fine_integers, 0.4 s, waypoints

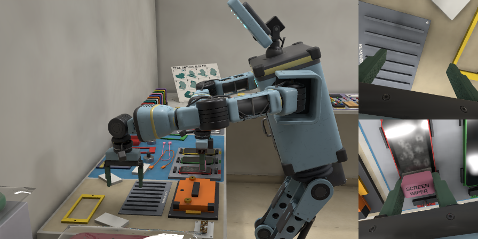R 358 132 893, -1 0 -100, 0 -100 0, 45. L 610 423 937, 1 0 -100, 100 2 1, 101. Base. Camera 267 1549 1486, 13 -96 -27, -99 -12 -2
35830,13220,89269,31415,45,-108,4471,61012,42299,93738,21998,22394,112,10120,0,0,0

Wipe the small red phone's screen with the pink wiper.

44283,13176,88870,31455,55,-65,3473,61110,42353,93634,22002,22399,90,10119,22,1,0
